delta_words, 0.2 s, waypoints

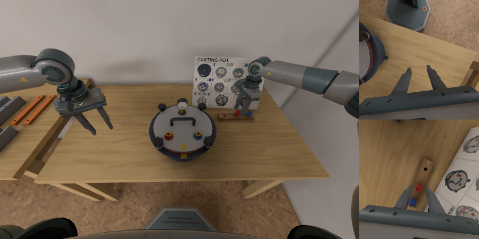R 342 538 536, 0 100 0, -23 0 97, 46. L -312 425 318, 0 100 0, -89 0 -46, 52. Base. Camera 607, 0 76 65, 100 0 0

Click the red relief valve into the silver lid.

R right 1 down 24 tipaway 0 L right 0 B500500500
